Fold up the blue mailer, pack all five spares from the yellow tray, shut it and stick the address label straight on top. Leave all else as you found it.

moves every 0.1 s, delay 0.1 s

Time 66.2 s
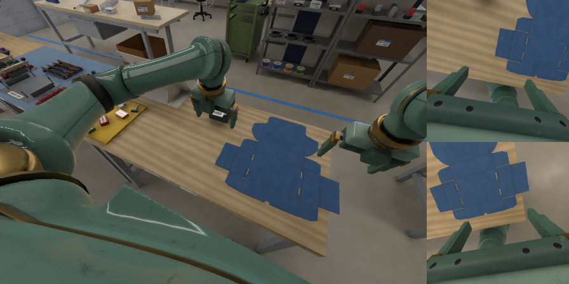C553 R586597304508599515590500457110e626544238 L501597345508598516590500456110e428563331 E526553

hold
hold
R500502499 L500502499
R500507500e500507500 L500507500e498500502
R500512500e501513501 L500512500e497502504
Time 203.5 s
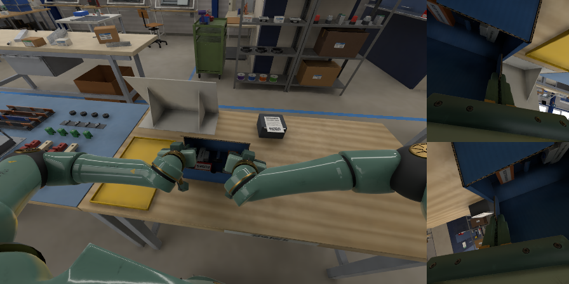C546 R528615341520546586405489528003e583557285 L474615351510545589401510506003e398578301 E517546

R497519493519499495517e493551482 L501521491518501497517
R497512495512500496500 L502514493511501498500
hold
hold
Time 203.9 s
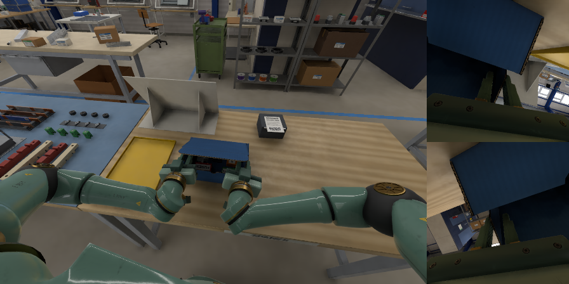C546 R527621339522524595404488525020e580577279 L475621348512524596401512510020e399586297 E517546

hold
hold
R493492477499498498500e508519486 L495493478499503504500
R486483457498494494510e513533474 L491487460498507508503
R481476462496487486500 L488487469497513516500
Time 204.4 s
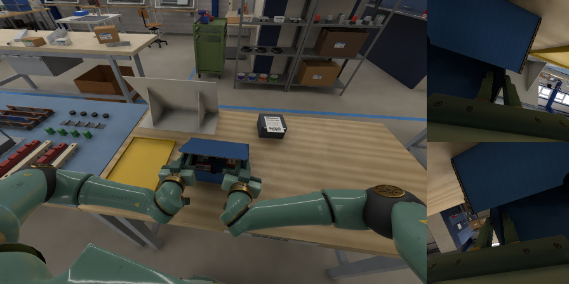C547 R526620335521525594403490524020e581580276 L474620345513525596401510511020e397585295 E517546

R477474480494480479508 L487491491496519524500
R476475494492477475500 L486495506495522528500
R477476499491476474508e500445526 L486496510495523529500
R478476498491475474500e497437525 L486495509495523529500
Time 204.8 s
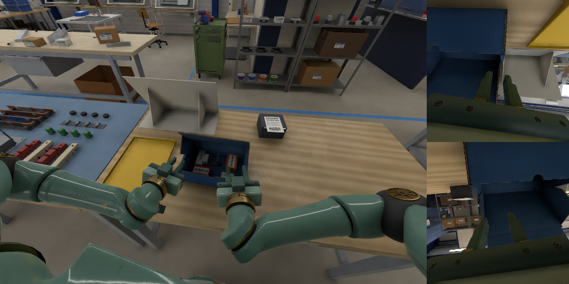C546 R516610325503531595402518497038e585576277 L468617338527538589409480536023e386571294 E517546

R479476496491475474507e494436519 L485495509494523529504
R479477497491476474500e491434514 L484496511494523529500
R479478498491476474508e489434508 L484496511495522528506
R479477497491475474500e488435502 L485496511495523528500
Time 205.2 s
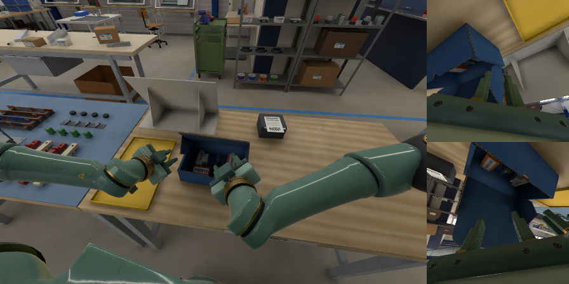C546 R507600324484546587424551459053e582548286 L462615343534558574443450565027e378554291 E517546

R480476497491476474508 L486496513495524528503
R479474502491477474500 L488497517495525526500
R478470510491478477500 L491499521494527524505
R478467525494485486500 L496501528494530521500
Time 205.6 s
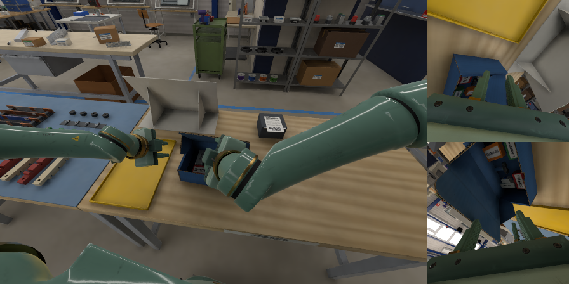C546 R499591323477563574462565434069e575521286 L456613348530575559486442580032e377547291 E517546

R481469535497493494500 L502503534494532518505
R489481526 L506504539493533516500
L507504540493533514506
L508502540493533513500
